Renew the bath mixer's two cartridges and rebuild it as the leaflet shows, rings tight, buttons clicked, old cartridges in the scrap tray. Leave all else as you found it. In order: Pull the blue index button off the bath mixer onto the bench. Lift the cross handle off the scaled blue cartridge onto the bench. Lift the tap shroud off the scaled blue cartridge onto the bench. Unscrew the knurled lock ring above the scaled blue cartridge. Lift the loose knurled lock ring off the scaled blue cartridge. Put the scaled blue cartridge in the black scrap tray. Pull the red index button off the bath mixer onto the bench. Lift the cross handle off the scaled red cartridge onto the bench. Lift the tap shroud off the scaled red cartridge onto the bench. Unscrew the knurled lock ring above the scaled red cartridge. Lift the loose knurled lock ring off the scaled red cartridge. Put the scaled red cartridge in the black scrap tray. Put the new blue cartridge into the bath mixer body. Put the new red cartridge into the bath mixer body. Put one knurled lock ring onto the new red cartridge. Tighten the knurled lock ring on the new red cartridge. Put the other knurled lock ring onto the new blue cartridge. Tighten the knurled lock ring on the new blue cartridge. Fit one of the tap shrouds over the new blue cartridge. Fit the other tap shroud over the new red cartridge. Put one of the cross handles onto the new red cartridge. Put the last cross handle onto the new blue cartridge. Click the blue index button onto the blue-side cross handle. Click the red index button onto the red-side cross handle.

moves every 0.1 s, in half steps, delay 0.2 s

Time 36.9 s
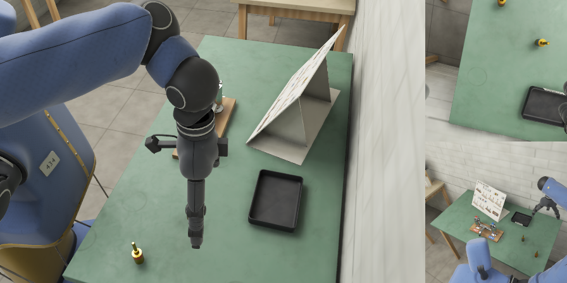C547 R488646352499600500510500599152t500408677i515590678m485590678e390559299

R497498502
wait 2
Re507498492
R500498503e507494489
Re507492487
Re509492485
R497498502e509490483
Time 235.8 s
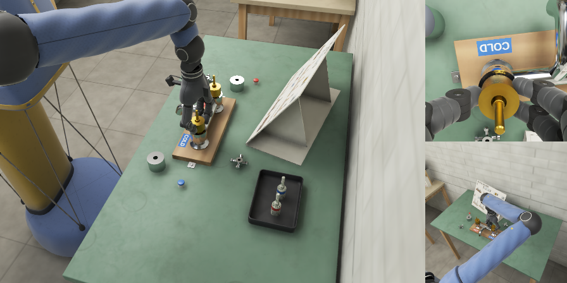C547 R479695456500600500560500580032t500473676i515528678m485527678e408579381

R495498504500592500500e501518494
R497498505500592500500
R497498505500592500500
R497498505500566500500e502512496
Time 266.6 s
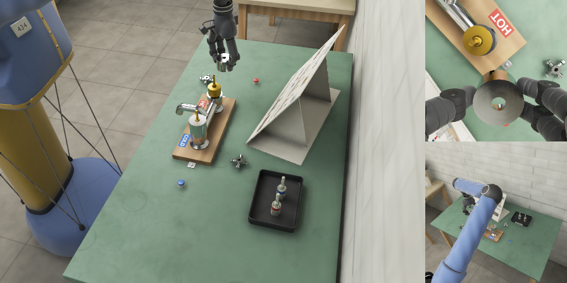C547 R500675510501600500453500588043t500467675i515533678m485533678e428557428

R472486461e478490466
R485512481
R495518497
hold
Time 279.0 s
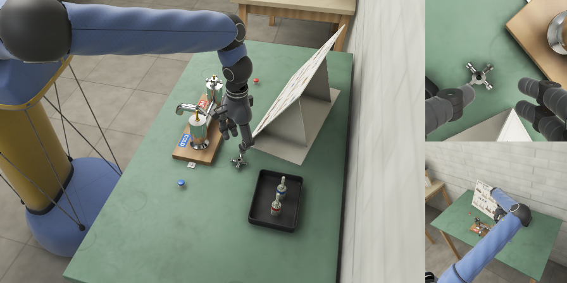C547 R510706441500600501454499589049t500463676i515535678m485535678e419581393

R498500501
hold
hold
R498510501
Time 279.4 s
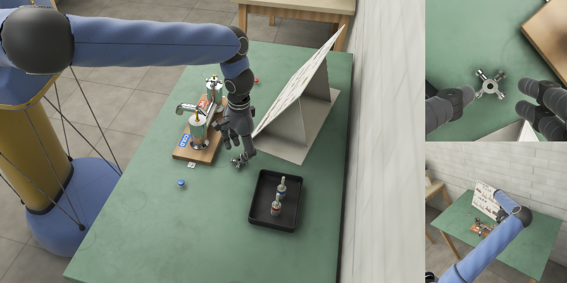C547 R510709439500600500454500589049t500463676i515535678m485535678e419582393

R500522500
R500530500
R498530501
R497526502
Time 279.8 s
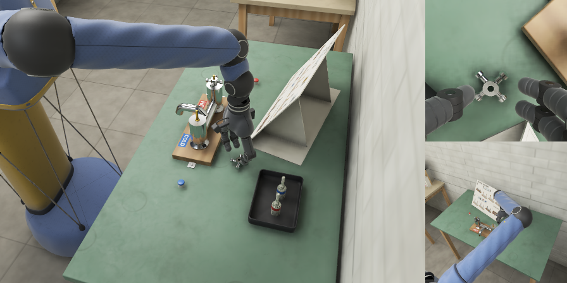C547 R511712438500600500454500589049t500463676i515535678m485535678e420585392

R498518504
R498508504
hold
hold
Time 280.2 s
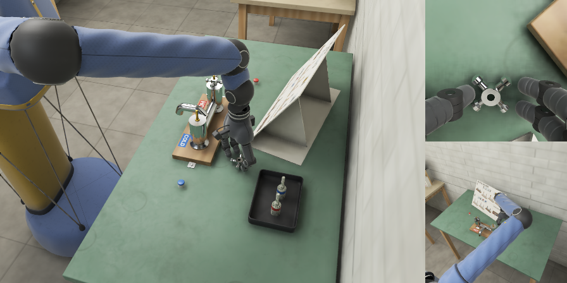C547 R511718439500600500454500589049t500463676i515535678m485535678e421588392

Rt500503500i500496500m500496500
Rt500511500i500489500m500489500
Rt500508500i500493500m500494500
Rt500503500i500498500
Rt500505499i500496499m500496499
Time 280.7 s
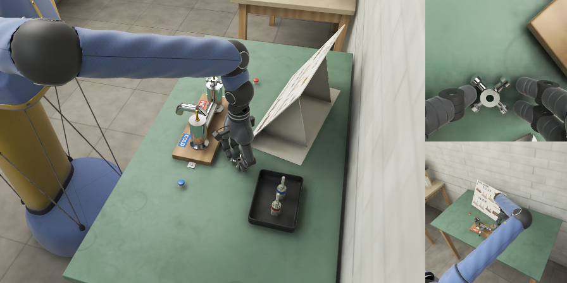C547 R511718439500600500454500589036t500470676i515529678m485528678e421588392

Rt500509497i500493498m500493498
R498496501
R498482501t500508498i500493499m500492499
R497462502m500492498
R494436505e490466503
R491418507t500509498i500493498
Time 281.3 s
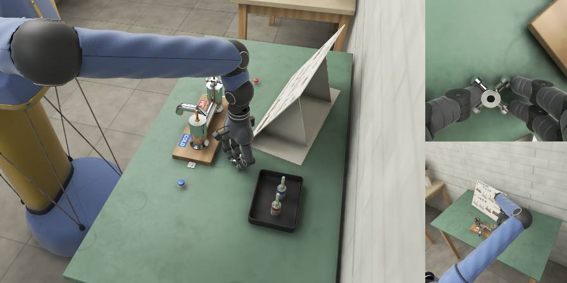C547 R511716438500600500454500589031t500473676i515526678m485526678e420586392

R483408514
R474406518
R465410523e477450500
R457416526
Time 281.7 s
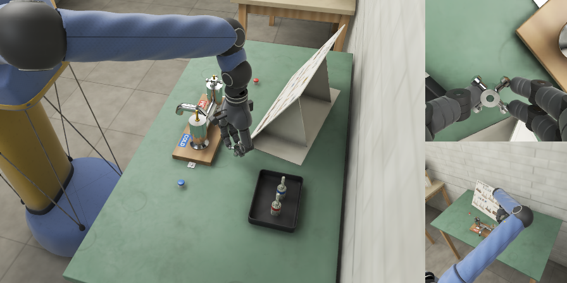C547 R508699440501600500454500589030t500473676i515525678m485526678e415575391

R449422533
R440430537
R434438542
R431448545e474470493
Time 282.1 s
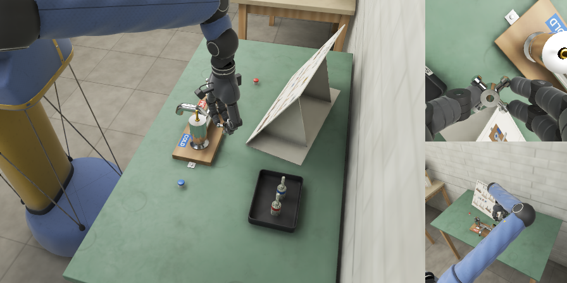C547 R498681446501600500454501589030t500473676i515525678m485526678e408565389

R431468545
R437486543
R458508528
R480518513
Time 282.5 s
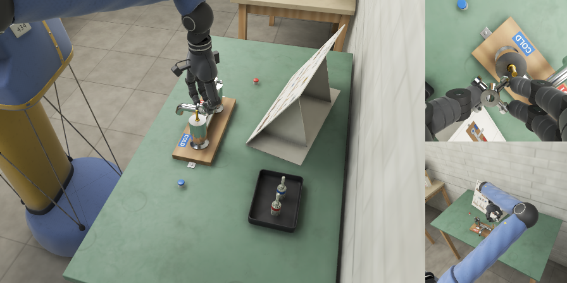C547 R483672455501600500454501589030t500473676i515525678m485526678e402560386

R494514505
R497504502
R497498502501500502500
hold
